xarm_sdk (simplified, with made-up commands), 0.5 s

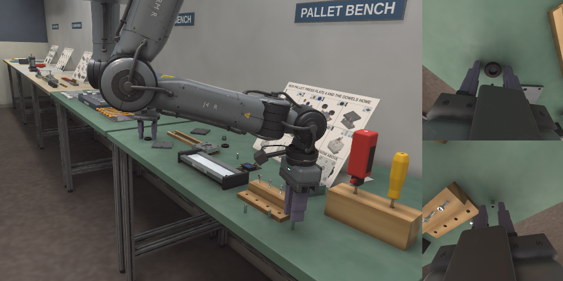R 240 -333 45, 0 0 -100, -40 -92 0, 22. L 256 472 15, 0 0 -100, 72 -69 0, 46. Base. Camera -308 -756 408, 56 77 -29, 81 -58 4
right.set_servo_cartesian([239.7, -333.1, 44.8, -179.9, 0.1, -23.7])
right.set_gripper_position(203)
left.set_servo_cartesian([255.9, 472.3, 15.4, -179.9, 0.2, 46.4])
left.set_gripper_position(412)
base.move(0.0, 0.0, 0.0)

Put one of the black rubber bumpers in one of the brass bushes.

left.set_servo_cartesian([256.6, 472.3, 11.0, -180.0, 0.1, 46.4])
left.set_gripper_position(51)
base.move(-0.1, 0.0, 0.0)
